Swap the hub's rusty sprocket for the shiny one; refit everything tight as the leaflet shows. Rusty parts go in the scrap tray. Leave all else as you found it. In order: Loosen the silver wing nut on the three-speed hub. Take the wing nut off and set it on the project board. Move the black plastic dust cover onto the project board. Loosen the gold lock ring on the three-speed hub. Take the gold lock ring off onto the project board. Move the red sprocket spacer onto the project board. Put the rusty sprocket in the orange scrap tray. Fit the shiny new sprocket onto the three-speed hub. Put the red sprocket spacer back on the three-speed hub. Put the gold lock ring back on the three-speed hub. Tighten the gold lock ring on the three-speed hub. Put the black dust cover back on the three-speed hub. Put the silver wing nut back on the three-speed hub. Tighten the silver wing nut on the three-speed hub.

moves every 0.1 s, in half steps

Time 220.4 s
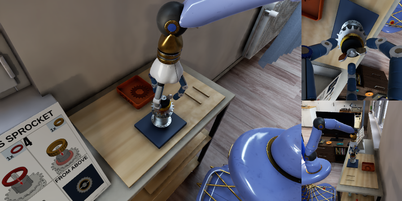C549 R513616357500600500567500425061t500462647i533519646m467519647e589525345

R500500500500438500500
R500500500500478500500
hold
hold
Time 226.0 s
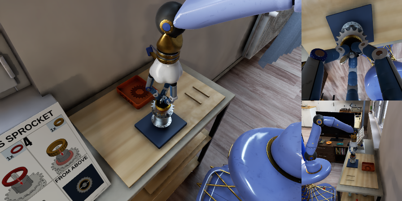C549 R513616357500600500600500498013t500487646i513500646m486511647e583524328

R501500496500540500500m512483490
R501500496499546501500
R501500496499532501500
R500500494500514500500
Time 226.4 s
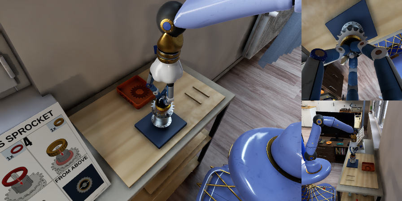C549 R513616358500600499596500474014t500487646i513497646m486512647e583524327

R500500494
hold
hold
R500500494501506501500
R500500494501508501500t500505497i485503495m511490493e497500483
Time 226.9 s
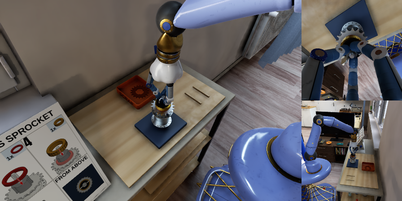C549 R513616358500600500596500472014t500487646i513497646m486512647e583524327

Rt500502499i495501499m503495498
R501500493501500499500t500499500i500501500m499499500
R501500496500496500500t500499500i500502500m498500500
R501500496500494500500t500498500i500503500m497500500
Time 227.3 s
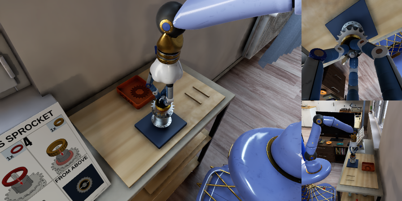C549 R513616357500600500596500471018t500486646i517495646m486513647e582524325

R500500497500492500500t500498500i500504500m497501500
R500500497500486500500t500494500i504507500m495502500
R501500499500476500500t500489500i512512500m490503500
R501500499503462500500t500484501i515521500m486505500
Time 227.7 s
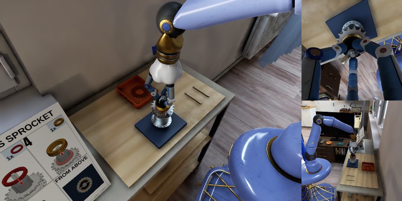C549 R513616357500600499598500482029t500479646i521500645m480515647e582524326

R501500499503436500500t500482501i519524499m484506500
R500500500500410500500t500488500i515520498m490504500
R501498501500398500500t500494500i506510500m496501500
R501498501501396501500i498499501
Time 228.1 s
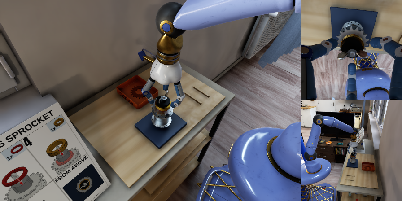C549 R513616357500600500591500542066t500462646i539525645m467520647e583523327

R500500500501396501500i495495502
R499500499500396500500i495495501
R500500500500396500500
R501498501501396501500
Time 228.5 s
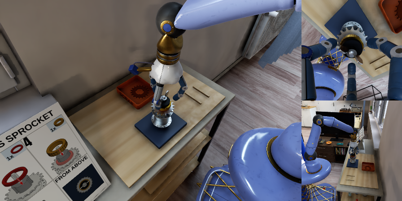C549 R513616357500600500534500594061t500462647i534520646m467519647e584523329

R500498500501394501500
R500500500500396500500
R499500501500396500500
R500500500500396500500
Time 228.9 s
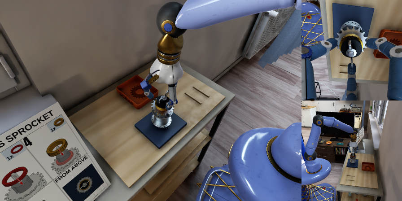C549 R513616357500600500456500590061t500462647i533519646m467519647e585523331

R500500500501396501500
R500500500501396501500
R500498500503394500500
R500498500501402499500
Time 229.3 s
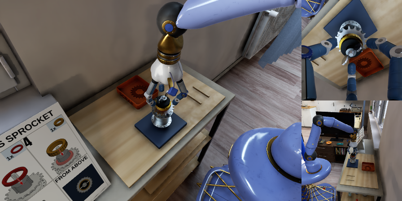C549 R513616357500600500405500531061t500462647i533519646m467519647e585523333

R500500500500440500500
hold
R500500500500498500500
hold
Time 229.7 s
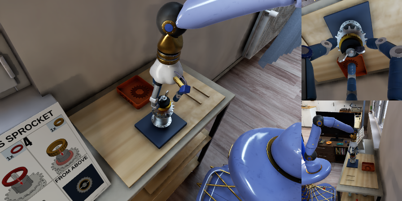C549 R513616357500600500400500505061t500462647i533519646m467519647e585523333

R501500501500498500500t500503500i498499500m503499500
R503500500500486500500t500505500i496497500m505497500
R503498500500476500500t500505500
R501498501500470500500t500505500i496498500m504497500
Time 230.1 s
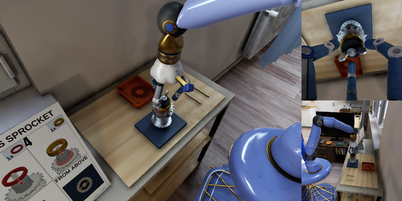C549 R514616357500600500400500493052t500467647i530517646m471517647e586523334

R501500501500468500500t500505500i496498500m505497500
R500500500500468500500t500505500i496498500
R500500500500472500500t500505500i496498500m505498500
Rt500505500i496498500m505498500
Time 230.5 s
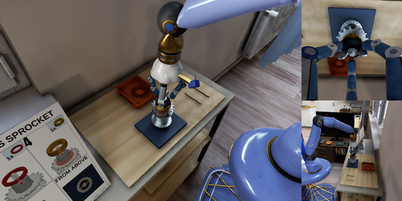C549 R514616357500600500404500471040t500473647i526515646m476514647e586523334

Rt500505500i496498500m505497500
R500500500500504500500t500505500i496498500m504497500
R500500500500510500500t500505500i496497500m504497500
R500498500500514500500t500505500i496497500m505497500
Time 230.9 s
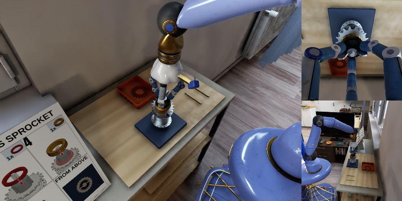C549 R514616357500600500403500476029t500479647i522512647m481511647e586523334

R500498500500520500500t500505500i495498500m505497500
R499500501500534500500t500505500i495498500m505497500
R499500501500548500500t500505500i494498500m505497500
R500500503500554500500t500501500i492499499m505497500
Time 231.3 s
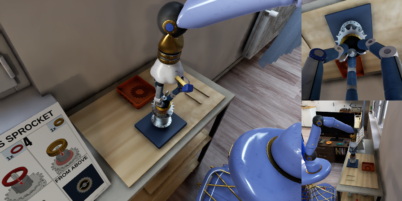C549 R514616357500600500400500504022t500484647i523507648m486509648e586523334

R500500503500556500500i490500499m501499499
R500502503500556500500i489501499
R497500503500556500500t500499500i489502499
R499500504500558500500i487504499
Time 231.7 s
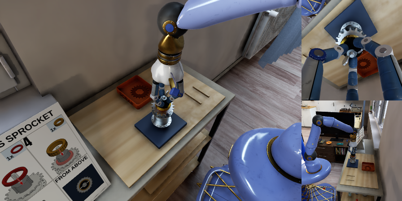C549 R514616356500600500410500543023t500484647i522497647m485512648e586523332

R499502507500554500500i486506499m501496499
R499500507500534500500i485508500
Ri483509500
Ri482509499
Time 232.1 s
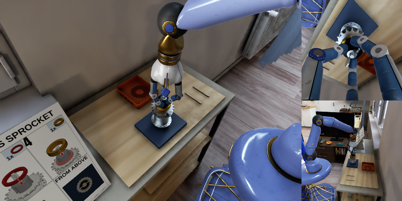C549 R514616356500600500420500560024t500483647i522493648m483512648e585523332

Rt500503499i484510497m505495497
Rt500507497i478508494m511492495
Rt500510495i474505490m516489491
Rt500509495i472504489m517488490
Rt500506497i479500492m513491493
R502498510500502500500t500501499i494501499m504497498
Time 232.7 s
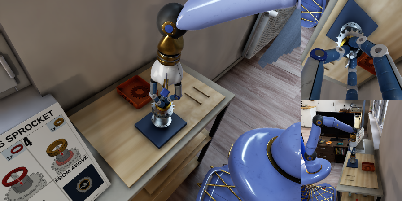C549 R514616356500600500420500560020t500488645i520491646m484511648e585523332

R502496510t500499500i501502501m499501500
R502494510t500498500i502503501m498501500
R502490507t500498500i501504501m497501500
R500480506t500498500i500504500m497502500
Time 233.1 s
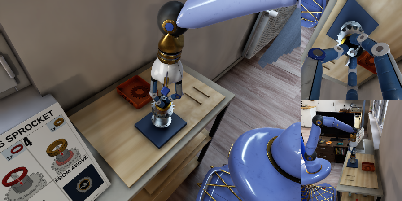C549 R514615357500600500420500561027t500484645i526490647m482512648e586523332

R499470504t500495500i502506499m495503500
R500458503502500504500t500489501i505516500m492504500
R501448501503500508500t500496501i499517500m499499499
R504442498506500517500t500494501i499518500m497500499
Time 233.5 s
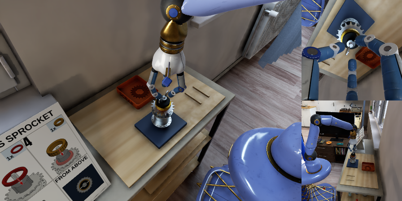C549 R514606357497600501421496561037t500476646i528503646m477515647e590521330

R503442500508500524500t500491500i501513500m494503499
R503442500508500521500t500485500i507511500m488506500
R503446500506500517500t500483500i512509500m485508500
R501454499506500520500t500483500i514509500m485509500
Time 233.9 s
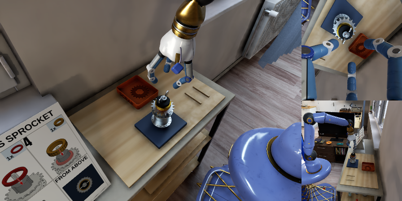C549 R514594357481598507422481560059t500462647i532518646m467519647e601518325

R503462497509500522500t500485500i514508500m486508500
R503478497506500514500t500491500m492504500
Ri505503500
R499500501
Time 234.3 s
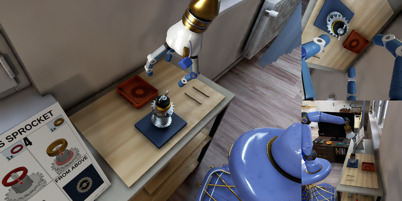C549 R514589357471595511425470559088t500448647i545526646m455526647e607517322

hold
hold
hold
hold
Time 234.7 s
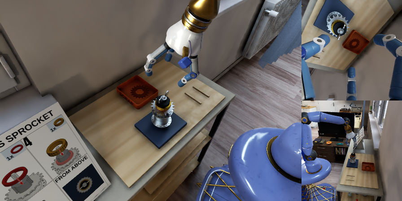C549 R514589357471595511425470559089t500448647i545526646m455526647e607517322

hold
hold
hold
hold
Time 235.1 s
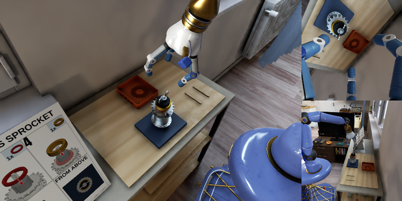C549 R514589357471595511425470559089t500448647i545526646m455526647e607517322

done
